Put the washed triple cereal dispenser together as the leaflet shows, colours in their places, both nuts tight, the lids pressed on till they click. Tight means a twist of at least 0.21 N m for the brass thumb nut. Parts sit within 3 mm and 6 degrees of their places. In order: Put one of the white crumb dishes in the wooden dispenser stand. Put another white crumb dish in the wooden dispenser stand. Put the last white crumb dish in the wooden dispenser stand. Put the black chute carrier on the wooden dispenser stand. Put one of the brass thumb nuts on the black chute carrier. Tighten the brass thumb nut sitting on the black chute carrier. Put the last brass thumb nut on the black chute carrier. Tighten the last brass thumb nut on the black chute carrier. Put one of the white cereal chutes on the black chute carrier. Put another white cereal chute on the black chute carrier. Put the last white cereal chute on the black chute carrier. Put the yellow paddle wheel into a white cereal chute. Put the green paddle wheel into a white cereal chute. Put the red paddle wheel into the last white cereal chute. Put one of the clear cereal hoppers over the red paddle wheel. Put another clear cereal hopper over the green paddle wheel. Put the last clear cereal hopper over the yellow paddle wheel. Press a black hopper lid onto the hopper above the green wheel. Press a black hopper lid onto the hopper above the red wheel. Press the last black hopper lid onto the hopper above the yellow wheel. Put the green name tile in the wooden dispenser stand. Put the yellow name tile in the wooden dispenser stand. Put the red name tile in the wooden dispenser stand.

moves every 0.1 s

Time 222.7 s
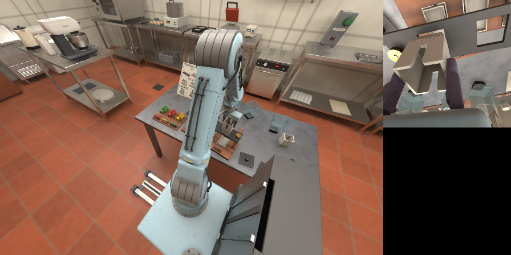C549 R548641383500600499422500562057e516531337

R500510500500500500500
R500512500
R501512500
R500511500
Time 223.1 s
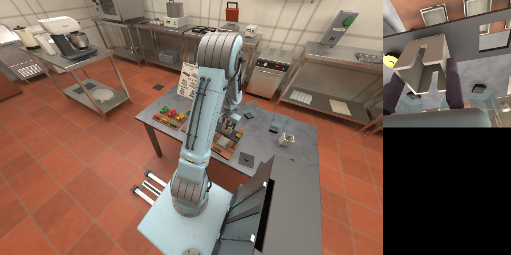C549 R548646382499600499422500562057e517533340

R500506500
R500502500
hold
hold
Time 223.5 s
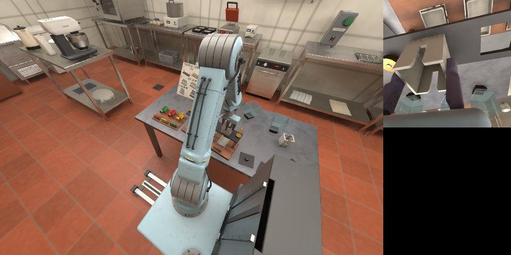C549 R548648383499600499422500562057e518533341

R500501500500500500515
R500501500500500500511
hold
hold
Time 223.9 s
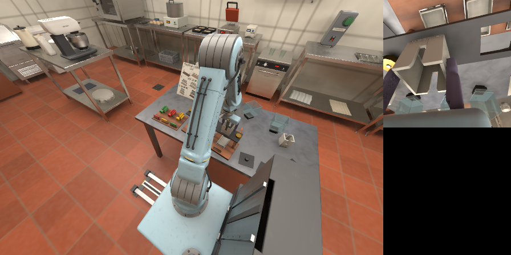C549 R548648383499600499422500562068e518533341

R500497500
R499492501
R499484501
R500476501
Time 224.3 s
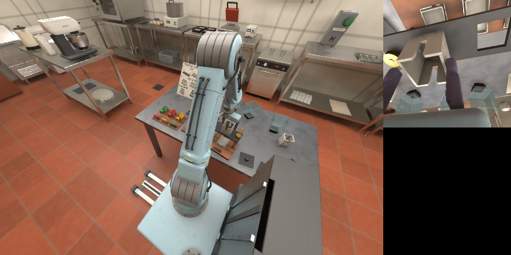C549 R547643383499600499422500562068e517532339

R504477499500500500504
R511486499499499500500
R523495498499497500500
R535499497500496500500
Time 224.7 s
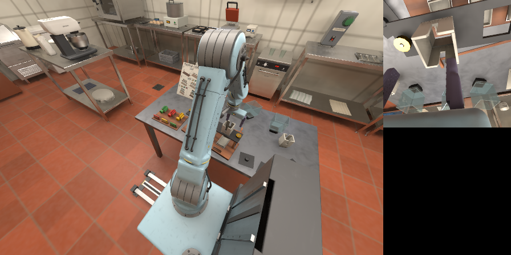C549 R555637382500600499420500560072e517530335

R545502496500496500500
R550506496500495500500e532512504
R551510496500495500500
R549513495501495500500
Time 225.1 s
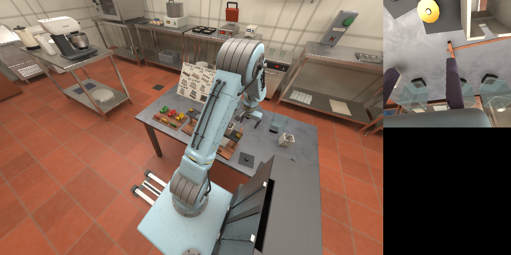C549 R576640381499600499416500554072e530535337

R548516495501495500500
R549517495500495499500
R549518496500495499500
R548518496500495500500
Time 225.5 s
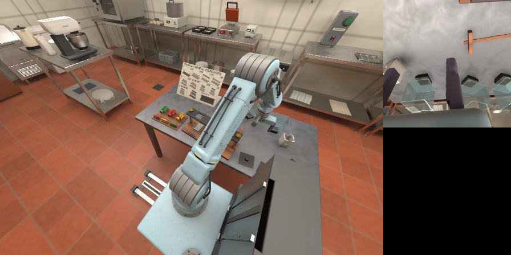C549 R597648379499600499412500547072e545545340

R548517495500495500500
R549517496500495499500
R549518496501495499500
R548518496501495500500
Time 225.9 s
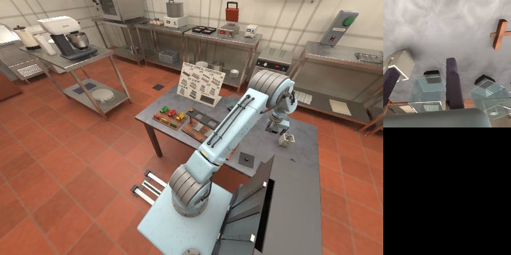C549 R618656377500600500408500540072e560557341

R549518495500495500500
R549518496500495500500
R547517496500496499500
R546517496501496499500
